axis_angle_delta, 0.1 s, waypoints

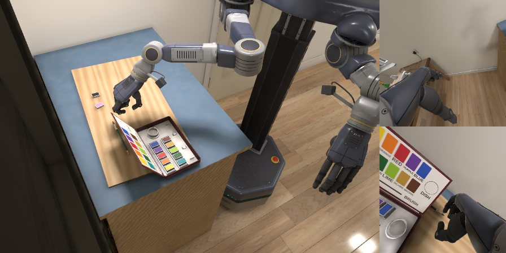R 556 -358 89, -1 0 -100, 89 -46 -1, 13, tips 17 27 106, 18 66 108, 6 44 74, -10 41 66, -21 39 60. L 538 281 247, 0 0 -100, -100 0 0, 96, tips 15 12 123, 21 -106 124, 4 -106 125, -13 -107 122, -28 -104 102. Base. Camera 1093 145 877, -58 -28 -76, -51 86 8

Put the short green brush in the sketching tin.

right position: 2.3 -1.0 -1.4; rotation: -0.10 -0.09 -0.99 2.6; gripper: 1.4; thumb: -0.1 -0.3 0.0; index: 0.0 0.0 0.0; middle: 0.0 0.0 0.0; ring: 0.0 0.0 -0.1; little: 0.0 0.0 0.0
left position: 0.0 0.0 0.0; rotation: 0.69 -0.72 -0.05 0.1
base: 0.0 0.0 0.0
